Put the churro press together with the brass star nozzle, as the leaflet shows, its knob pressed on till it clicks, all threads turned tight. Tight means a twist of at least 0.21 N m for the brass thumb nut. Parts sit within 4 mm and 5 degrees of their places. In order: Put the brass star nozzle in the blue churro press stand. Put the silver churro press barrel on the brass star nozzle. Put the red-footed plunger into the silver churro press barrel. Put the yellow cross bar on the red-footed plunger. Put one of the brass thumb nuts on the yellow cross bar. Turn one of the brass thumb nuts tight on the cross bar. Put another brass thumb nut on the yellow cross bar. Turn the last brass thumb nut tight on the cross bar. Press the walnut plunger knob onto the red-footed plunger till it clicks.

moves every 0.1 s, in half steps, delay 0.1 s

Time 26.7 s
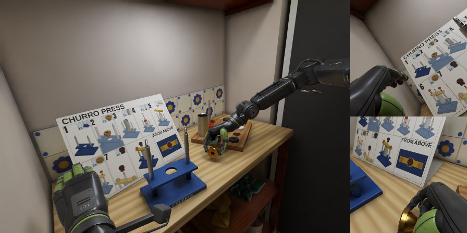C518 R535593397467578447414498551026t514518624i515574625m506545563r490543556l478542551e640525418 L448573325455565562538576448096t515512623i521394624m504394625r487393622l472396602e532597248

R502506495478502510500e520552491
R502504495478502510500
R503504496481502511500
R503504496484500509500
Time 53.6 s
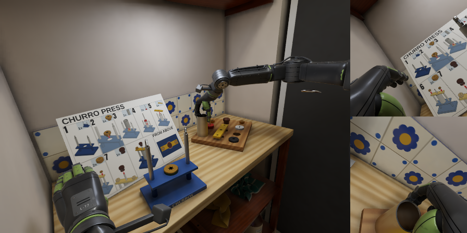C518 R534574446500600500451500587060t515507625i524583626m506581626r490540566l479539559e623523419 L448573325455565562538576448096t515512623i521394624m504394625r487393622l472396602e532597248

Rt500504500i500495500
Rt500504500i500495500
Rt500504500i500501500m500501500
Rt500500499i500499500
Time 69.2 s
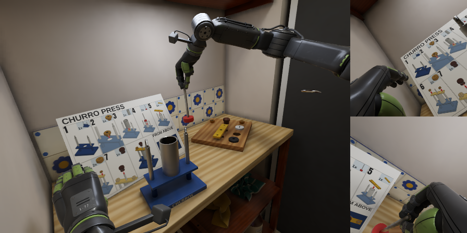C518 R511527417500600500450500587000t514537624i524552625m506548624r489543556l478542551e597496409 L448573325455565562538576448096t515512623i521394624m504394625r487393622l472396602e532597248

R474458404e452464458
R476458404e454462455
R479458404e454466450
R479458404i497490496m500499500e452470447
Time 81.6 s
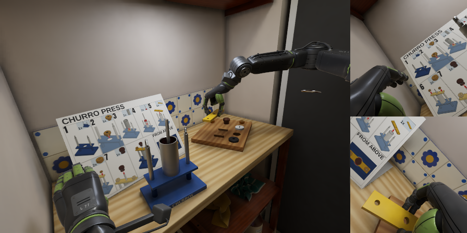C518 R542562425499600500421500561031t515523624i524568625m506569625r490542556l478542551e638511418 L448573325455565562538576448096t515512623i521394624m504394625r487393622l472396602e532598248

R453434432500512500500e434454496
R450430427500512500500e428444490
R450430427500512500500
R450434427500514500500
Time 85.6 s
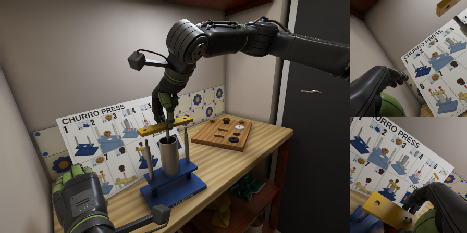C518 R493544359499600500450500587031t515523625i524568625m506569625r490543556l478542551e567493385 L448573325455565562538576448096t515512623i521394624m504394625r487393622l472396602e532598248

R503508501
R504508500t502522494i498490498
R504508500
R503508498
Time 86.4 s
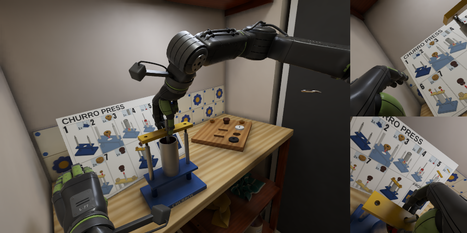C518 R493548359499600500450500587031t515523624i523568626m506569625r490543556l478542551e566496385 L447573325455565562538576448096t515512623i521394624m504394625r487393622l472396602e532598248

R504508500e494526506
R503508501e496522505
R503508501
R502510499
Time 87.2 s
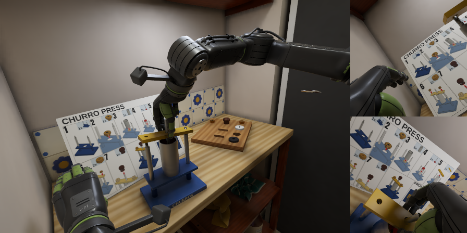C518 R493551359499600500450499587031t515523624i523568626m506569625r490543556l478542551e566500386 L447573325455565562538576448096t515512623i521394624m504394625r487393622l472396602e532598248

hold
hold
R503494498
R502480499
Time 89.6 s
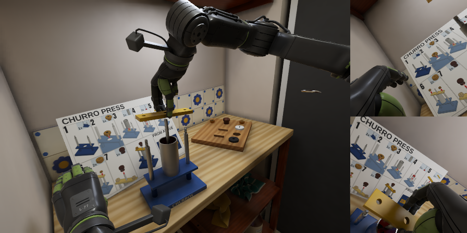C518 R493535359499600500450499587031t515523624i523569626m506569625r490543556l478542551e567493385 L447573325455565562538576448096t515512623i521394624m504394625r487393622l472396602e532598248

R501500497503500494500
R500500496504500491500
R501502497
R502506499501500497500
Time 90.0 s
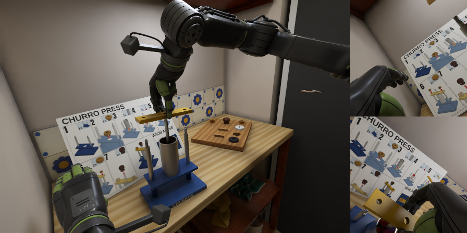C518 R493536359504600502450500587031t515523624i523569626m506569625r490543556l478542551e566493383 L447573325455565562538576448096t515512623i521394624m504394625r487393622l472396602e532598248

R503508501
R503508501
R504508500
R503508498
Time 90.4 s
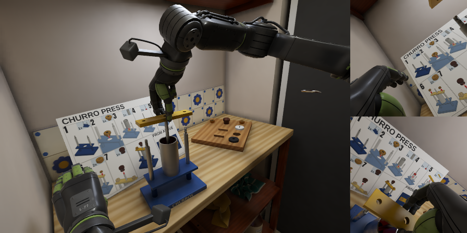C518 R493538359505600502450500587031t515523624i523569626m506569625r490543556l478542551e565494382 L447573325455565562538576448096t515512623i521394624m504394625r487393622l472396602e532598248

R502506499
R503506501e499498498
R503506501t503521495
R503506501
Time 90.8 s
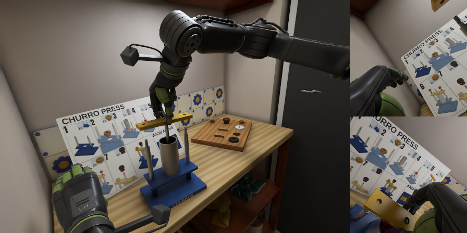C518 R493540359504600502450500587031t515523624i523569626m506569625r490543556l478542551e565495383 L447573325455565562538576448096t515512623i521394624m504394625r487393622l472396602e532597248

R503508501
R503508501
R503508501
R503506501
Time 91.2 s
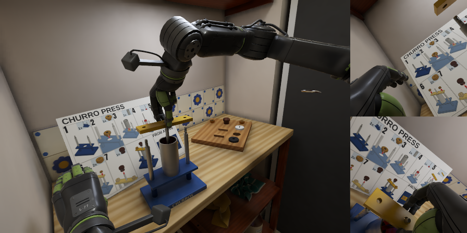C518 R493543359505600502450500587031t516523625i523569626m506569625r490543556l478542551e565495383 L447573325455565562538576448096t515512623i521394624m504394625r487393622l472396602e532597248

R503506501
R503506501t501521495
R503508501
R503508498
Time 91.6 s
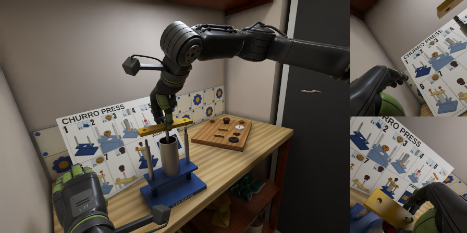C518 R493545359504600502450500587031t516523625i523569626m506569625r490543556l478542551e564497383 L447573325455565562538576448096t515512623i521394624m504394625r487393622l472396602e532597248

R503508498
R504508500
R503508501
R503508501
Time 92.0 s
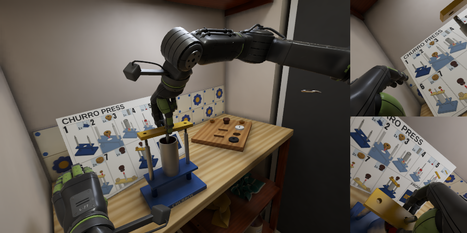C518 R493547359504600502450500587031t516523625i523569626m506569625r490543556l478542551e564498383 L447573325455565562538576448096t515512623i521394624m504394625r487393622l472396602e532597248

R503506501t500521495i500489497
R504506500
R504508500
R503508501
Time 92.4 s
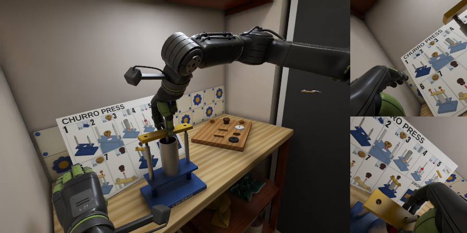C518 R493549359504600503450500587031t515523625i524568626m506569625r490543556l478542551e564499384 L447573325455565562538576448096t515512623i521394624m504394625r487393622l472396602e532597248

R503508501
R502508499
R503510498
R503508498
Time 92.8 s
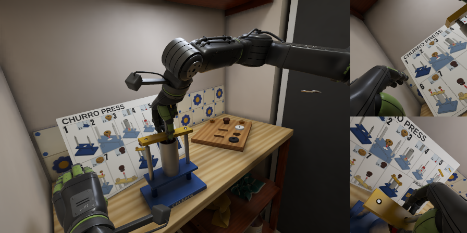C518 R493552359504600502450500587031t515523625i524568625m506569625r490543556l478542551e564500384 L447573325455565562538576448096t515512623i521394624m504394625r487393622l472396602e532597248

R504508500
R504506500
R504504500
hold
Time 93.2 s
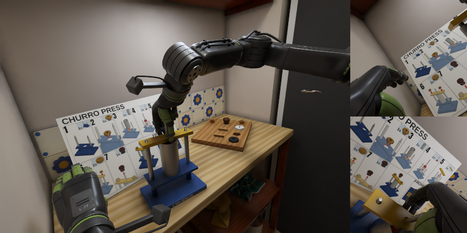C518 R493553359504600503450500587031t515523625i524568625m506569625r490543556l478542551e564501384 L447573325455565562538576448096t515512623i521394624m504394625r487393622l472396602e532597248

R502502499
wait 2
R504502500
R505500502
R504500503
R502500503
R501500502
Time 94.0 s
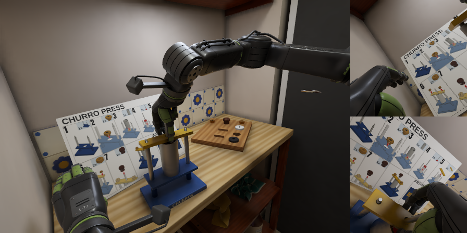C518 R493554359505600502450500587031t515523625i524568625m506569625r490543556l478542551e564502384 L447573325455565562538576448096t515512623i521394624m504394625r487393622l472396602e532597248

R499496498
R500496496
R502498495t502521494i498489497
R504498495
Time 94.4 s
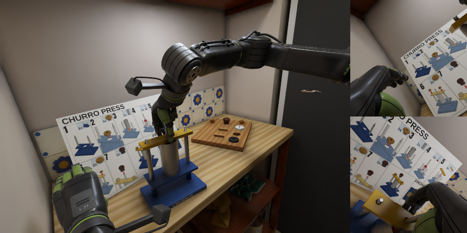C518 R492554359505600503451500587031t515523625i524568625m506569625r490543556l478542551e563502384 L448573325455565562538576448096t515512623i521394624m504394625r487393622l472396602e532597248

R507498496500498500500
R508496498
R507498501
hold
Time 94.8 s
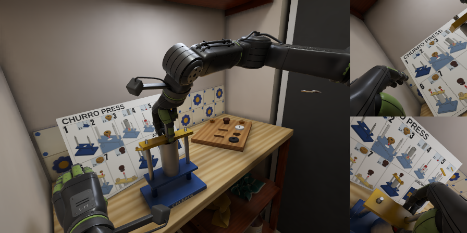C518 R493554359505600503450500587031t516523625i523569626m506569625r490543556l478542551e563502384 L447573325455565562538576448096t515512623i521394624m504394625r487393622l472396602e532597248

R503498501
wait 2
Rt501516496i499491498m500493498
R503496501t500505499i500497499m500497499
Rt500499500i500501500m500501500
R503490501t500497500i500503500m500503500e500490496
R506464503t500496500i500505500m500505500e505476497
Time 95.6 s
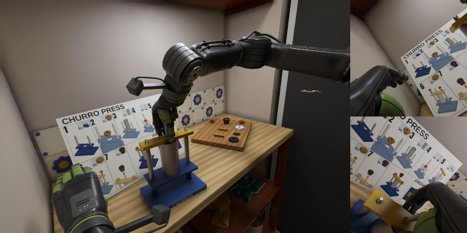C518 R493554359505600503450500586033t516521625i523570626m506570625r490543556l478542551e563502384 L447573325455565562538576448096t515512623i521394624m504394625r487393622l472396602e532597248

R516440507t500487500i500514500m500514500r500499502l501498502e514468504
R542438527t500490500i500512500m500511500r500498506l500499503e533468527
R567456545500502500500i500507500m500507500r500499504l500498506e554476552
R582486557498502501500e568492568
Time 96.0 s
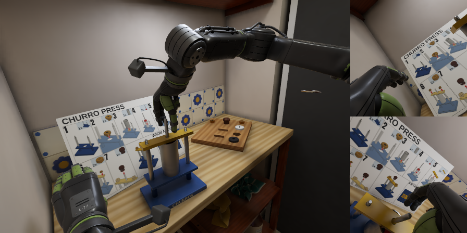C518 R496544361505600503450500586056t515511625i523582626m506582625r490542559l478540553e567496387 L447573324455565562538576448096t515512623i521394624m504394625r487393622l472396602e532597248

R589512560498502501500r500500502l500500503e574506571
R590530559498502501500l501500502e577518569
R587534557r500500502e578522562
R587536557500502500500t500501500r500500502e581522555
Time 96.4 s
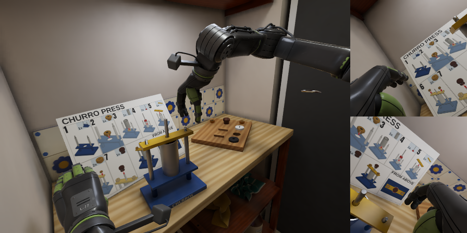C518 R514545374503600502451500587059t515510625i523583626m506583625r490541562l478540558e583496402 L448573325455565562538576448096t515512623i521394624m504394625r487393622l472396602e532598248

R588538559r500500502l500500501e588524551
R582536564r500500502e594528546
R576536570498502501500e599530538
R566536578r500499501
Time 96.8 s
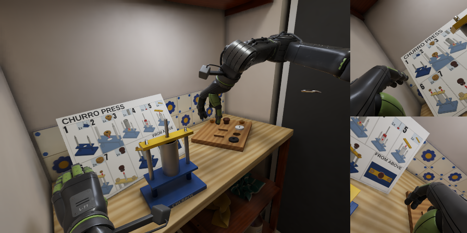C518 R532554387502600502452499588058t515510625i523583626m506583625r490541565l478539559e603502413 L447573325455565562538576448096t515512623i521394624m504394625r487393622l472396602e532597248

R557532585r500499501
R545532592
R534528598500502500500
R524526601e565522502
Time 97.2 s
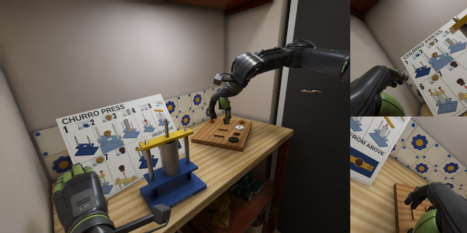C518 R544561406502600501453500588058t515510625i523583626m506583625r490540566l478539559e624509418 L448573325455565562538576448096t515512623i521394624m504394625r487393622l472396602e532597248

R516524603501502502500e550518499
R512524603e536516498
R513524605e529514498
R513524605501502502500
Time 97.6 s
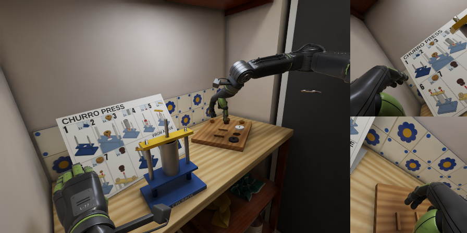C518 R548568428502600500454501589058t515510625i523583626m506583625r490540566l478539559e635513418 L448573325455565562538576448096t515512623i521394624m504394625r487393622l472396602e532597248

R512524603
R512524603
R509522603
R509522603501502502500
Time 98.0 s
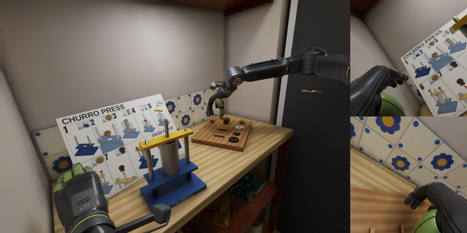C518 R551573451502600500454501589058t515510625i523583626m506583625r490540566l478539559e638517418 L448573325455565562538576448096t515512623i521394624m504394625r487393622l472396602e532597248

R509524603e474510503
R509522603e465510503
R508520596501500502500e461516504
R506516577e462516501
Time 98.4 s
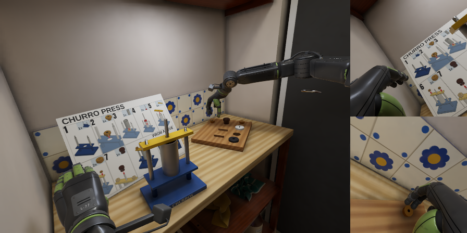C518 R554579474501600500455501589058t515510625i523583626m506583625r490540566l478539559e633519419 L448573325455565562538576448096t515512623i521394624m504394625r487393622l472396602e532598248

R503510555502502503500
R499504528
hold
hold
